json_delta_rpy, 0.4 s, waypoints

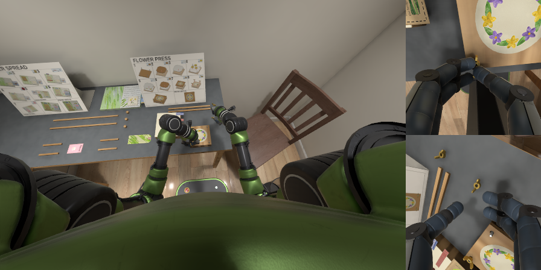R 524 -121 83, 47 11 -88, -74 -49 -46, 25, tips 0 -22 146, 12 20 147, -12 20 147. L 370 40 58, 0 1 -100, -20 -98 -1, 0, tips 0 8 145, 12 -6 146, -12 -6 146. Base. Camera 92 -5 781, 41 -3 -91, -9 -100 0

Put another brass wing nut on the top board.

{"right": {"thumb": {"thumb_x": 0.0, "thumb_y": 0.3, "thumb_z": -0.8}, "index": {"index_x": 0.0, "index_y": -0.1, "index_z": 0.1}, "middle": {"middle_x": 0.0, "middle_y": -0.1, "middle_z": 0.1}}, "left": {"position": {"x": -0.1, "y": 0.0, "z": -2.9}, "grip": 0.02, "thumb": {"thumb_x": 0.0, "thumb_y": 3.5, "thumb_z": 0.1}, "index": {"index_x": 0.0, "index_y": -3.1, "index_z": 0.0}, "middle": {"middle_x": 0.0, "middle_y": -2.9, "middle_z": 0.2}}, "base": {"forward": 0.1, "left": 0.0, "turn_left": 0.0}}
